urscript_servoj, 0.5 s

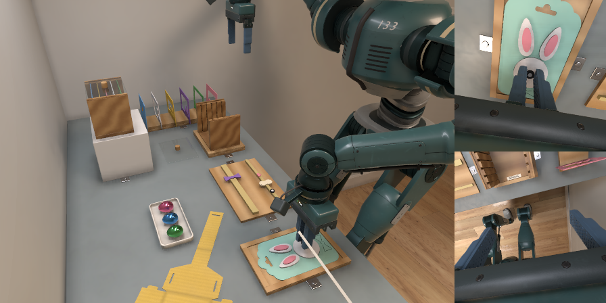R joints -28 133 44 111 -53 83 -135, 389 -245 305, 0 0 -100, 0 -100 0, 110. L joints 89 57 -106 94 -92 73 -142, 478 319 45, 1 0 -100, 1 -100 0, 12. Torso joints 372. Base. Camera 803 724 575, -30 -79 -53, -93 36 -1
servoj([-0.4881, 2.3206, 0.7655, 1.9419, -0.9209, 1.4542, -2.3516]) # right
rq_move(0) # right
servoj([1.5540, 0.9933, -1.8432, 1.6402, -1.6058, 1.2782, -2.4827]) # left
rq_move(228) # left
set_torso([0.372])
set_base([0.000, 0.000, 0.0000])

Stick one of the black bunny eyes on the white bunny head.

servoj([-0.4879, 2.3214, 0.7659, 1.9406, -0.9200, 1.4557, -2.3521]) # right
servoj([1.5379, 0.9964, -1.8562, 1.6242, -1.6151, 1.2523, -2.4971]) # left
rq_move(235) # left
